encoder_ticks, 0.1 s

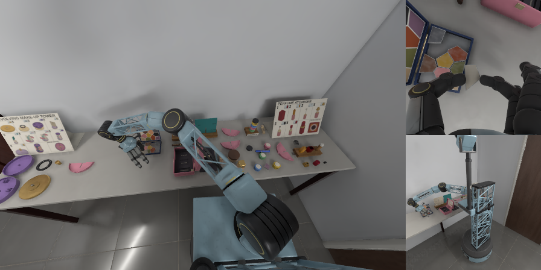R joints -32 82 61 56 112 -97 64, 557 605 863, -3 -43 -90, -95 -27 16, 27, tips 0 -27 158, 30 106 171, 0 23 160, -30 106 171. Torso joints 560. Base. Camera 17 200 1706, 63 -3 -78, -5 -100 0
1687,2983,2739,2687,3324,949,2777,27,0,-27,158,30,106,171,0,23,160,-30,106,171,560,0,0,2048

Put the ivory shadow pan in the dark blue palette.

1675,2972,2721,2701,3241,984,2572,12,0,-25,157,30,105,171,0,19,158,-30,106,171,560,0,0,2048
